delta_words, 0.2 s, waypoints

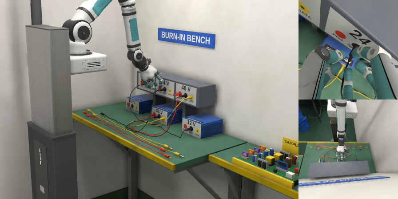R 52 523 2322, 50 77 40, 41 20 -89, 26, tips 0 -21 147, 23 -7 147, 12 17 147, -13 17 147, -20 -6 146. Base. Camera 752, 0 25 97, 100 -1 0

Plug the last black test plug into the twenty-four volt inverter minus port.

R left 38 up 6 away 1 ccw 8 open 1t500500500i497501500m499500500r500500500l499500500
